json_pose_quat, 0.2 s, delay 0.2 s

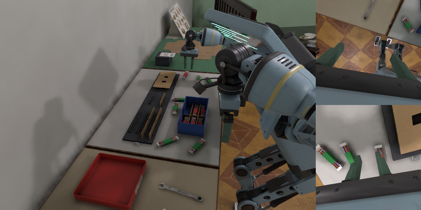R 477 -549 94, 2 22 -98, 99 -16 -1, 33. L 314 357 330, 0 0 -100, 0 -100 0, 110. Base. Camera 392 938 781, 17 -82 -55, -98 -18 -4
{"right": {"position": [0.477, -0.549, 0.094], "rotation": [0.077, -0.756, -0.645, -0.080], "gripper": 0.033}, "left": {"position": [0.314, 0.357, 0.330], "rotation": [0.000, 1.000, 0.001, 0.001], "gripper": 0.110}, "base": [0.000, 0.000, 0.000]}

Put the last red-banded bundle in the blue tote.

{"right": {"position": [0.492, -0.625, 0.088], "rotation": [0.088, -0.759, -0.638, -0.095]}}
